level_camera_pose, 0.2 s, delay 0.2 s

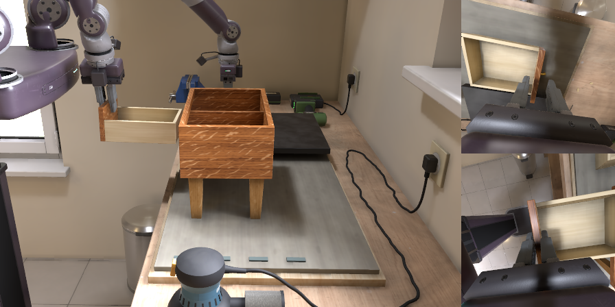R -309 356 1144, 0 98 21, 100 0 -1, 16. L -4 438 1489, 0 100 0, 1 0 100, 36. Base. Camera 589, 0 39 92, 100 -1 0
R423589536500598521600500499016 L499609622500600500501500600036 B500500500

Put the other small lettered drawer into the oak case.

R429588535502596526600497501000 L500616622
